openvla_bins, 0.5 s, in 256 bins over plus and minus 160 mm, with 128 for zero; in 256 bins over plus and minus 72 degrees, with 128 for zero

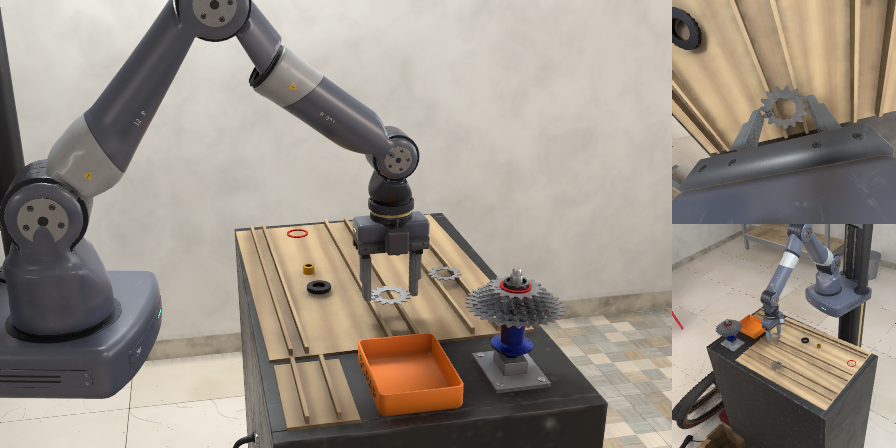R 86 103 1302, 1 93 36, 98 -8 18, 65. Base. Camera 624, -1 -93 -36

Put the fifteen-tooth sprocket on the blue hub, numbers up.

170 81 66 128 129 129 129 128 128 128
